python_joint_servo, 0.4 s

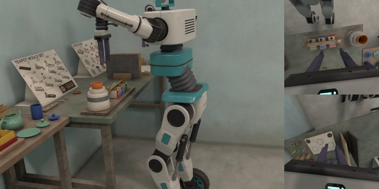R joints 101 84 -83 116 -90 97 -134, 406 -420 234, 20 -5 -98, 26 97 0, 31. L joints 126 47 -111 121 -66 83 -101, 364 185 233, 0 1 -100, -19 98 1, 70. Torso joints 367. Base. Camera -534 1506 496, 44 -85 -29, -90 -44 -6
right.servo_j([1.762, 1.466, -1.450, 2.020, -1.570, 1.694, -2.335])
right.gripper.move(0.031)
left.servo_j([2.204, 0.815, -1.945, 2.115, -1.158, 1.457, -1.755])
left.gripper.move(0.070)
torso.move(0.367)
base.move(0.000, 0.000, 0.000)

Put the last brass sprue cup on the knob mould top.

finish()
